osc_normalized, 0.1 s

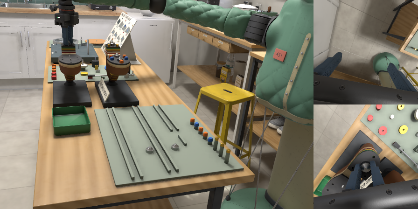R 872 -570 1020, 0 0 -100, -72 -69 0, 23. L 564 562 1157, 0 0 -100, 0 -100 0, 110. Base. Camera 1142 788 1306, -44 -81 -39, -89 45 7

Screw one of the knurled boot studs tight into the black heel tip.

[0.001, -0.002, -0.002, -0.001, 0.001, -0.339, 0.76, 0.000, 0.000, 0.000, 0.000, 0.000, 0.000, -1.00, 0.000, 0.000, 0.000]
